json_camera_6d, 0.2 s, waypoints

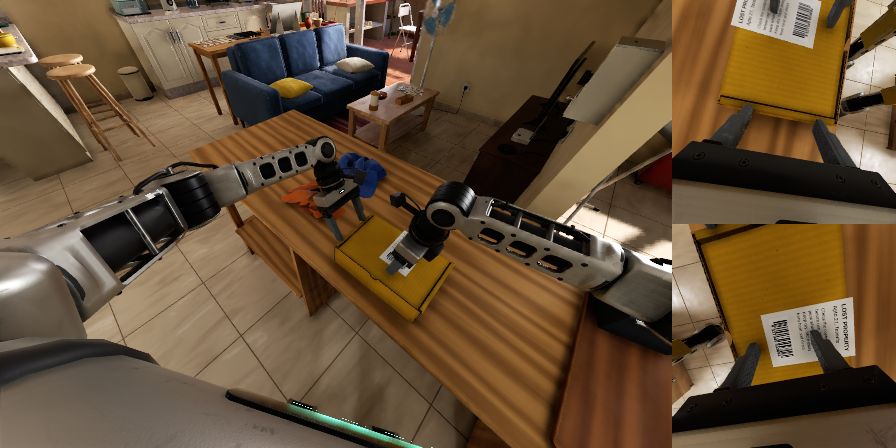R 154 82 533, -14 54 83, 67 -57 48, 69. L 39 5 605, 37 82 44, -69 56 -46, 83. Base. Head 14 50. Camera 1348, 0 -65 -76
{"right": {"position": [0.154, 0.082, 0.533], "rotation": [-0.730, -0.624, 0.280, 0.669, -0.570, 0.476], "gripper": 0.069}, "left": {"position": [0.039, 0.005, 0.605], "rotation": [0.623, 0.129, -0.771, -0.689, 0.557, -0.463], "gripper": 0.083}, "base": [0.000, 0.000, 0.000], "head": [0.242, 0.870]}

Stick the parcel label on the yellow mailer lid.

{"right": {"position": [0.155, 0.077, 0.530], "rotation": [-0.731, -0.622, 0.281, 0.668, -0.567, 0.482], "gripper": 0.070}, "left": {"position": [0.038, 0.013, 0.612], "rotation": [0.629, 0.133, -0.766, -0.688, 0.553, -0.469], "gripper": 0.084}, "base": [0.000, 0.000, 0.000], "head": [0.240, 0.869]}
